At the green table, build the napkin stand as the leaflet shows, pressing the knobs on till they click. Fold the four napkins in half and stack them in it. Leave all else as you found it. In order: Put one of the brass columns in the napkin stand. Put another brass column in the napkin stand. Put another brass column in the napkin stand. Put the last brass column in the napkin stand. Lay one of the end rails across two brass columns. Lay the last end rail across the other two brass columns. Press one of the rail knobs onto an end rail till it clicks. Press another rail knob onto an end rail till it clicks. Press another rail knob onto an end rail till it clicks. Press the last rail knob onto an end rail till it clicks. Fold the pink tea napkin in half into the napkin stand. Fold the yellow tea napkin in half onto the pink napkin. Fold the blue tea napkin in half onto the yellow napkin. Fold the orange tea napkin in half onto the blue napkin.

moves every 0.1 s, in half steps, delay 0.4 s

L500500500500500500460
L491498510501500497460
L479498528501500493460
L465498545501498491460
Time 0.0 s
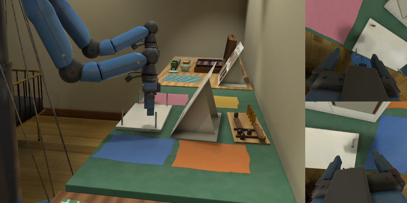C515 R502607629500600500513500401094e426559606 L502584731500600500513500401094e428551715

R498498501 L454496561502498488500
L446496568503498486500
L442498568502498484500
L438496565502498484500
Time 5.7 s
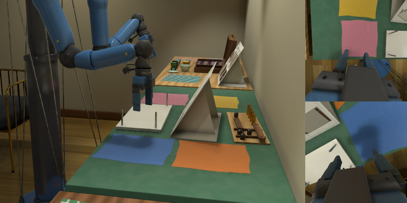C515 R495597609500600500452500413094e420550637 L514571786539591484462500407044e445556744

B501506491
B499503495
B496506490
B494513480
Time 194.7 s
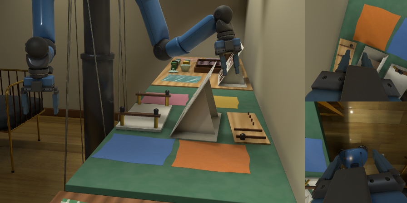C515 R406591568500600500400500495094e390544645 L584565603513596473401514503036e519544662

L524594501516506506500
L524592501513506505500
L520586502513504505500
L518574501511502506500
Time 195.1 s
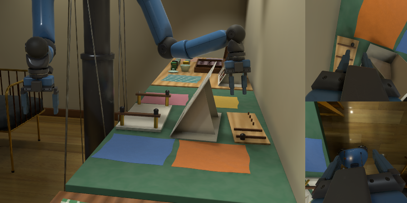C515 R406591568500600500400500495094e390544645 L591585603506599484401508508036e524541659

L513556501508502503500
L507538501507502501500
L503518501
L500504500
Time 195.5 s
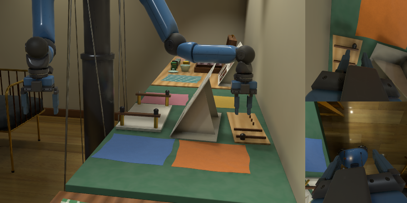C515 R406591568500600500400500495094e390544645 L596604603500600494401501511036e532535654

hold
hold
L500512500
L501526502
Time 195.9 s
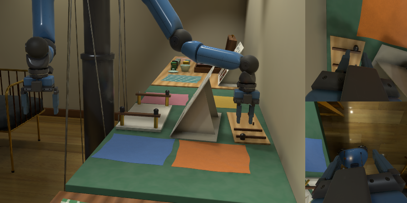C515 R406591568500600500400500495094e390544645 L597609604500600497401500512036e535533651

L501530502
L501530502
L501530502
L500528500
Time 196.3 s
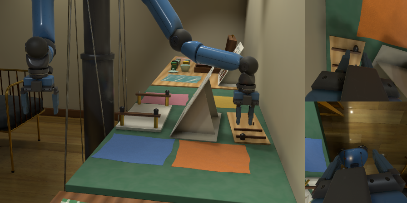C515 R406591568500600500400500495094e390544645 L597612604500600497401500512036e535532651

L500514500
hold
hold
hold
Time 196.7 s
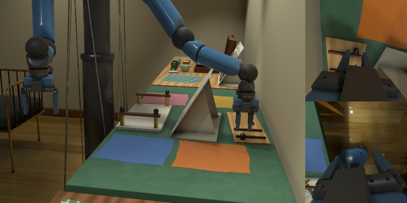C515 R406591568500600500400500495094e390544645 L598619604500600497401500512036e538529649

L498502501498500501500
L500506500
L500508500
L500508500
L500510500
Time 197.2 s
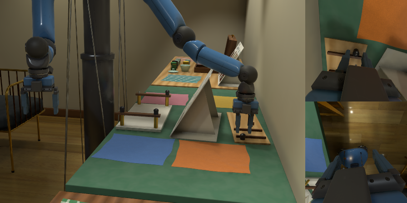C515 R406591568500600500400500495094e390544645 L597620604500600496401500512036e538530649

L500510500
L500510500
L498512501
L500510500
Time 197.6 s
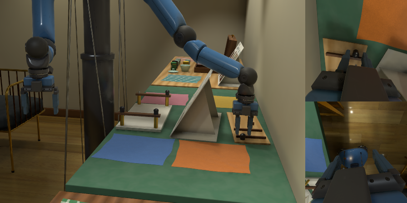C515 R406591568500600500400500495094e390544645 L597622604499600496401500512036e539528648

L500508500
L500506500
hold
hold
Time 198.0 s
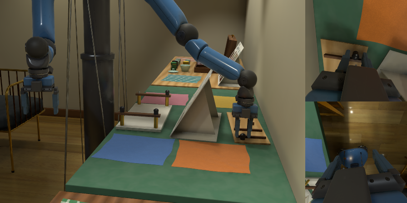C515 R406591568500600500400500495094e390544645 L597624604499600496401500512036e541526647

L499498503500500500464
hold
hold
hold
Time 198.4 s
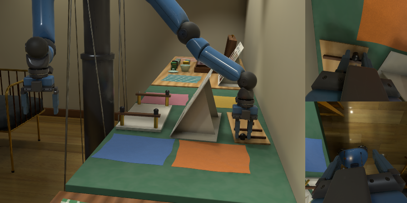C515 R406591568500600500400500495094e390544645 L597625604500600496401500512036e542525646

hold
hold
hold
hold
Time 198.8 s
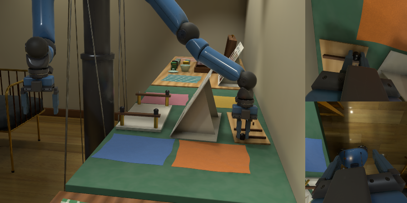C515 R406591568500600500400500495094e390544645 L597625604499600496401500512021e542525646

L500494500
L502488499
L500478500
L500464500
R493498503500496500500 L498446501
R486496508500494500500 L498434501
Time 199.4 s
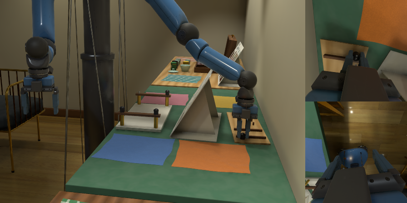C515 R406591568500600500400500495094e390544645 L597624604500600496401500512021e541526647

R481496510497490499500 L492438497497500499500
R477496512497488499500 L485444489494500496500
R475496513497488499500 L476436484490498496500
R473496513497486499500 L472420479487498495500
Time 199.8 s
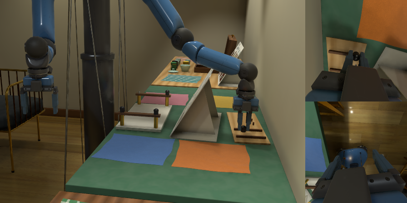C515 R405591568500600500400500493094e389545646 L597613604500600496401500512021e535533651

R473496513499486498500 L469414478487498495500
R473496513499486498500 L467414477487498495500
R475496513497486499500 L464416476489498494500
R474496511498488501500 L461418475489498494500
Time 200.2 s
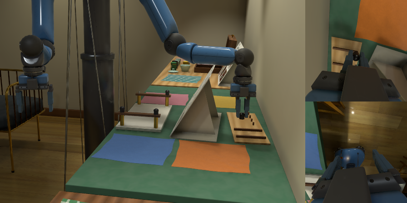C515 R399590571501600498401501483094e387546650 L593598601504599489401505511021e527539656

R475496513498488501500 L459420474488498497500
R475496513497486499500 L454422474488498497500
R475496513497486499500 L449426476487498495500
R475496513499488498500 L441430479490500496500
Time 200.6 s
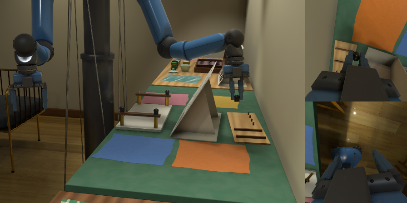C515 R394589574502600497404501473094e385548653 L585579596509597480401511509021e521542658

R473494513499488498500 L432442488492500497500
R473496513498486501500 L423454493492500497500
R475496513498486501500 L416470501492502497500
R475496513497488499500 L411484509
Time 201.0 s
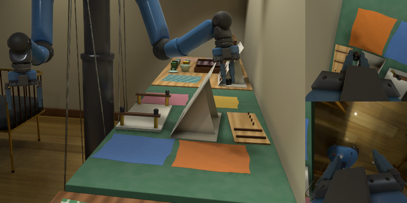C515 R388588577504600495407502463094e383548657 L573562591513595471401515506021e516544658

R475494513497488499500 L409494515498502501500
R475496513497486499500 L407500515500504500500
R475496513499486498500 L409508515
R475496513500486500500 L409514515503504501500
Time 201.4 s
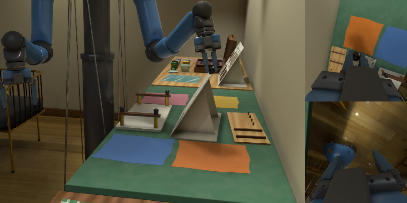C515 R382588579505600494411502454094e382549660 L555555591515593466402518506021e506547662

R475496513498486501500 L409520515503504503500
R473496513497488499500 L410522514504504505500
R476496515497488499500 L410522512506504504500
R476496515497486499500 L410524512506504504500
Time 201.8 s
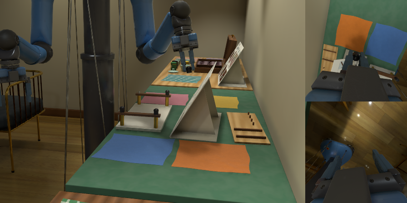C515 R377587582506600494417502444094e381550663 L534556594515593466402519509021e497550671

R475496513499486498500 L410526512506504504500
R475494513500488500500 L411526509506504504500
R475494513498488501500 L410528508506506504500
R475496513497486499500 L410528508506506504500
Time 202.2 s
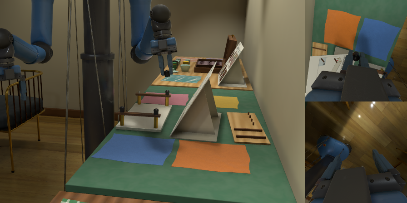C515 R371586585508599492423501436094e380550665 L514561597512595470402516512021e491551679

R475496513497486499500 L410528508509506505500
R475496513497488499500 L409530506509506505500
R477496512499488498500 L409530506507504506500
R479498511500490500500 L411530505507504506500
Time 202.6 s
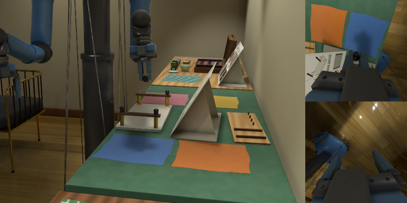C515 R365585588509599492430501428094e379550667 L494568599509596474402514516021e490551684

R483498507498492501500 L410530503509506505500
R489498505498494501500 L408530504509506505500
R494498502 L410528503509506505500
L410530503509506505500
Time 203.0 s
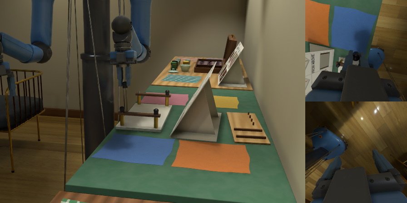C515 R360584591511599492437500422094e379550668 L474574601506598479403510520021e490551683

L409530501509506505500
L410530503509506505500
L416526503507506506500
L427522502506504504500
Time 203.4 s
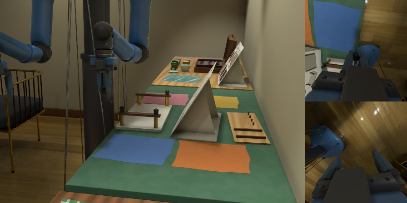C515 R359584592511599491439500421094e379550668 L454581602502599486403506525021e487551677

L444518500506504504500
L461514501
L480506500
hold
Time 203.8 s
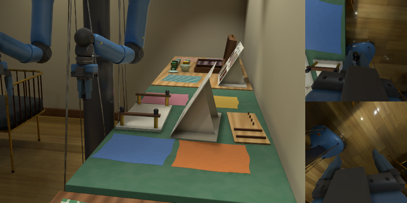C515 R359584592511599491439500421094e379550668 L435587603499600491404502529021e481550671

hold
hold
B500500501
B497500507
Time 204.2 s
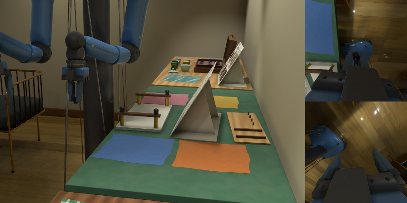C515 R359584591511599491439500421094e379550668 L430589603498600493405500530021e479549669

B493499517
B488498530
L500498504 B483498542
L500498506500500500500 B478498552
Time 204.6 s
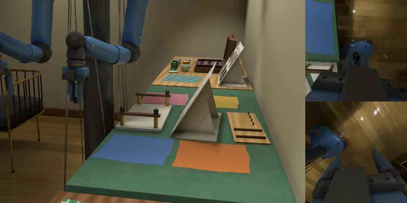C515 R359584591511599491440500420094e379550668 L431589603498600493404500529021e479549669

B475497560
B473496567
B472495571
B471495574
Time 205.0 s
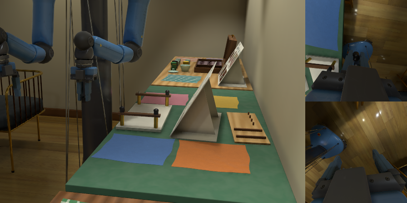C515 R372584589512599493450500413094e382550668 L441589610499600493402500517021e481549682

B471495574
B471495572
B473496568
B475497562
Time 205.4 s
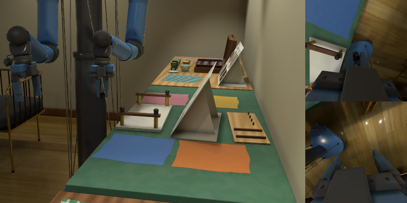C515 R395584591513599495470500405094e387550670 L458589626501600493400500496021e481549705

B479497554
B482497544
B487498533
B492499521
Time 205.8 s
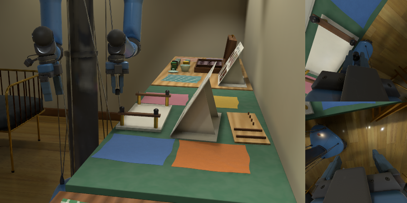C515 R416584597514599498491499400094e392550672 L470589645502600493403500475021e476549726

B497500510
B497502508
B494504516
B490506529
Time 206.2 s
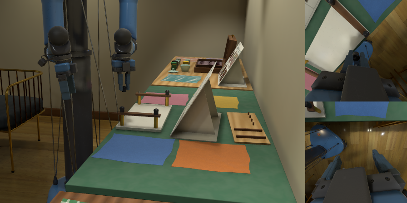C515 R426584602514599500501499400094e394550674 L474589655503600493407500464021e472549737

B486509541
B481511552
B478513561
B476514567
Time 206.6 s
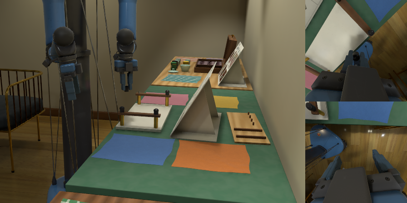C515 R433584604514599501507500400094e397550676 L478590660503600494409501459021e471549742

B474515571
B473514574
B474514574
L497498499 B475514572
